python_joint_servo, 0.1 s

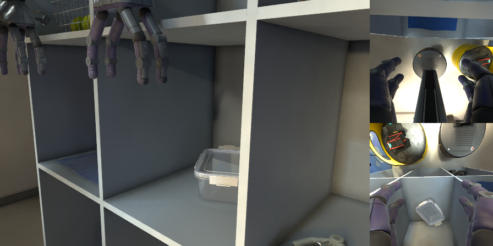R joints -36 61 39 122 -110 101 102, 404 -423 348, 1 1 -100, 0 100 1, 139, tips 22 -79 176, 22 79 176, -22 79 176, -22 -79 176. L joints 55 39 -67 126 -113 102 -12, 366 10 346, 1 -3 -100, 0 -100 3, 139, tips 22 79 176, 22 -79 176, -22 -79 176, -22 79 176. Torso joints 822. Camera 57 -897 367, 72 66 -20, 68 -74 1
right.servo_j([-0.626, 1.059, 0.683, 2.136, -1.914, 1.759, 1.784])
right.gripper.move(0.139)
right.move_thumb(0.022, -0.079, 0.176)
right.move_index(0.022, 0.079, 0.176)
right.move_middle(-0.022, 0.079, 0.176)
right.move_ring(-0.022, -0.079, 0.176)
left.servo_j([0.958, 0.678, -1.174, 2.191, -1.970, 1.787, -0.203])
left.gripper.move(0.139)
left.move_thumb(0.022, 0.079, 0.176)
left.move_index(0.022, -0.079, 0.176)
left.move_middle(-0.022, -0.079, 0.176)
left.move_ring(-0.022, 0.079, 0.176)
torso.move(0.822)

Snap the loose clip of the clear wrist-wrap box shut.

right.servo_j([-0.657, 0.978, 0.712, 2.148, -1.921, 1.715, 1.713])
right.gripper.move(0.124)
right.move_thumb(0.022, -0.071, 0.175)
right.move_index(0.022, 0.069, 0.175)
right.move_middle(-0.022, 0.069, 0.175)
right.move_ring(-0.022, -0.069, 0.175)
left.servo_j([0.879, 0.729, -1.171, 2.255, -2.027, 1.636, -0.185])
left.gripper.move(0.124)
left.move_thumb(0.022, 0.071, 0.176)
left.move_index(0.022, -0.068, 0.176)
left.move_middle(-0.022, -0.068, 0.176)
left.move_ring(-0.022, 0.068, 0.176)
